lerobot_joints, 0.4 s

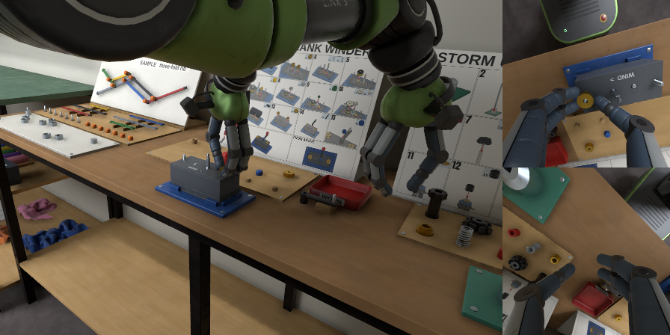R joints 11 -9 105 -25 -64 -139, 450 -334 109, 1 0 -100, -68 73 0, 31, tips 0 -25 145, 12 23 146, -12 23 146. L joints -49 11 76 -36 -106 -66, 403 -54 75, 0 0 -100, 35 94 0, 20, tips 0 19 144, 12 -18 146, -12 -18 146. Torso joints 720. Base. Camera -50 -405 302, 78 51 -37, 56 -83 5
{"right_j1.pos": 10.9, "right_j2.pos": -8.8, "right_j3.pos": 104.7, "right_j4.pos": -24.8, "right_j5.pos": -63.6, "right_j6.pos": -139.3, "right_grip.pos": 25, "right_thumb_x.pos": 0.0, "right_thumb_y.pos": -24.8, "right_thumb_z.pos": 145.3, "right_index_x.pos": 11.5, "right_index_y.pos": 23.5, "right_index_z.pos": 146.3, "right_middle_x.pos": -11.5, "right_middle_y.pos": 23.4, "right_middle_z.pos": 146.3, "left_j1.pos": -48.9, "left_j2.pos": 11.5, "left_j3.pos": 76.0, "left_j4.pos": -36.0, "left_j5.pos": -105.7, "left_j6.pos": -66.2, "left_grip.pos": 16, "left_thumb_x.pos": 0.0, "left_thumb_y.pos": 19.2, "left_thumb_z.pos": 144.5, "left_index_x.pos": 11.5, "left_index_y.pos": -17.9, "left_index_z.pos": 146.0, "left_middle_x.pos": -11.5, "left_middle_y.pos": -17.7, "left_middle_z.pos": 145.8, "t1.pos": 719.7, "forward.pos": 0.0, "left.pos": 0.0, "turn_left.pos": 0.0}

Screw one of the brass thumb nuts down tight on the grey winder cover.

{"right_j1.pos": 10.9, "right_j2.pos": -8.8, "right_j3.pos": 104.7, "right_j4.pos": -24.8, "right_j5.pos": -63.6, "right_j6.pos": -139.3, "right_grip.pos": 25, "right_thumb_x.pos": 0.0, "right_thumb_y.pos": -25.0, "right_thumb_z.pos": 145.3, "right_index_x.pos": 11.5, "right_index_y.pos": 23.4, "right_index_z.pos": 146.3, "right_middle_x.pos": -11.5, "right_middle_y.pos": 23.4, "right_middle_z.pos": 146.2, "left_j1.pos": -49.1, "left_j2.pos": 11.2, "left_j3.pos": 76.4, "left_j4.pos": -36.6, "left_j5.pos": -104.6, "left_j6.pos": -68.1, "left_grip.pos": 0, "left_thumb_x.pos": 0.0, "left_thumb_y.pos": -8.8, "left_thumb_z.pos": 130.7, "left_index_x.pos": 11.5, "left_index_y.pos": 4.5, "left_index_z.pos": 136.7, "left_middle_x.pos": -11.5, "left_middle_y.pos": 4.4, "left_middle_z.pos": 137.0, "t1.pos": 719.7, "forward.pos": -0.1, "left.pos": 0.0, "turn_left.pos": 0.0}
